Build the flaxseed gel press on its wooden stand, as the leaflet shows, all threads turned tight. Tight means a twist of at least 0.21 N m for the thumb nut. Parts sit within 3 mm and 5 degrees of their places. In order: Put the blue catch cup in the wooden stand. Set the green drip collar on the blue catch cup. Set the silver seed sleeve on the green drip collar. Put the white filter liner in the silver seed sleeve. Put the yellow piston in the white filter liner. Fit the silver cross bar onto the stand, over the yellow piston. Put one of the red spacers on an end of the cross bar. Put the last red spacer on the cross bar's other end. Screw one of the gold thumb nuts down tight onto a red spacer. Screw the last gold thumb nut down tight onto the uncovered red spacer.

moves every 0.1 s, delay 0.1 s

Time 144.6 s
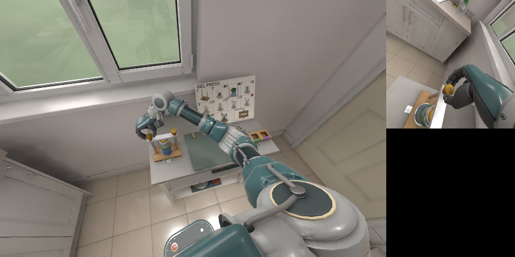C551 R443634348501600498401501487028t515524625i523566625m506568625r490541566l479539560e536605320 E474551

R496499482i500502500e503501499
R507499472
R515500484t502508499
R517500507t501502500
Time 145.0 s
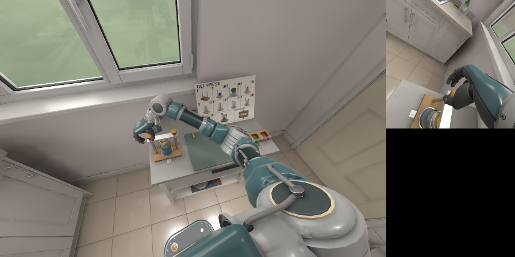C551 R446634342501600498401500487027t515526624i523568625m506568625r490541566l479539560e541606319 E474551

R509500529
R498500536t500499500
R493501520
R493501496m499492498
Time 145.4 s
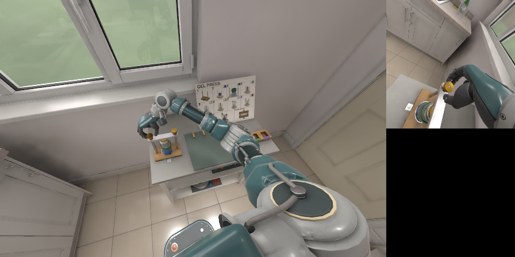C551 R446634352501600497401500486030t515526624i524573626m506569625r490541566l479539560e539603321 E474551

R496500487i499493499m500498500
Rm500500501
Ri500496500
Rm500499500
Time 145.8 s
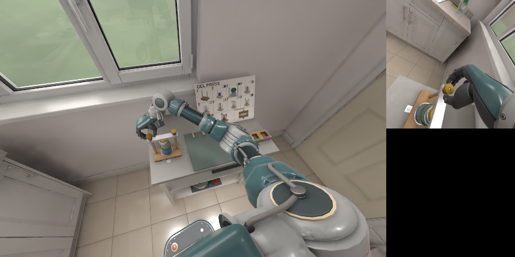C551 R445634349501600498401500487027t515526624i524567625m506569626r490541566l479539560e538604320 E474551

Rt500502500i500499500
Rt500504500i500501500
R500501499
Rt501500500i500499500m500498499
R499501498t501513497i499491498m500491497r500500498l500500498
Rt503526490i498484495m500485494r500500497
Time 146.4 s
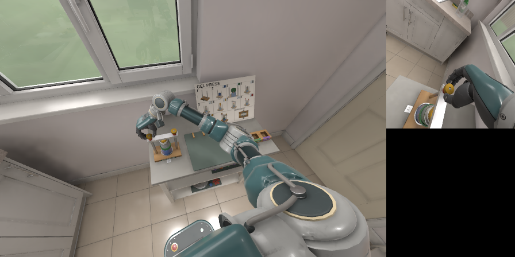C551 R445634349501600498401500487025t515528624i524567625m506568626r490541566l479539560e538604320 E474551

R500500498500503499500t504536484i497481493m499481492l500500497
R500500498500516499500t504535484i497483494m499483492r500500497
R499500499501530499500t504528489i498486496m500485494r500500497l501501498
R499500499501537499500r500500497l501501498
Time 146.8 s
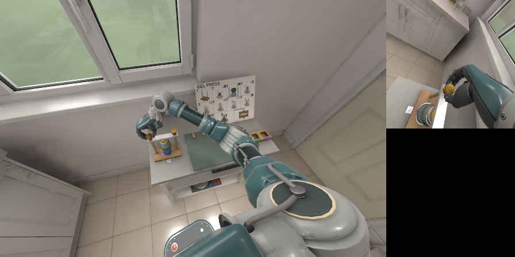C551 R445635348501600497400501503020t513530624i524565625m505567625r490541563l479539557e540606318 E474551

R499500500500538499500t507531487i498484495m500483493r500500497l501501498
R499500500500538499500t508535484i497483494m499480492l500500498
R500500501501538499500t510535484r500501497l500500498
R501500502501539498500i497487495l500500498
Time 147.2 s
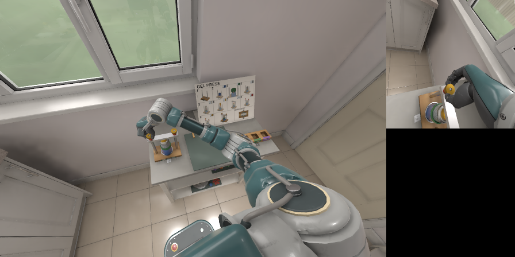C551 R444634348501600497417502556019t512530624i525561625m508568625r490541559l479540554e539611314 E474551

R501500502501539498500t510535484m497479491r500501498l500500498
R502500502501539498500
R503500502500537498500t512535484m497478490r499501498l500501499
R503500502500524499500
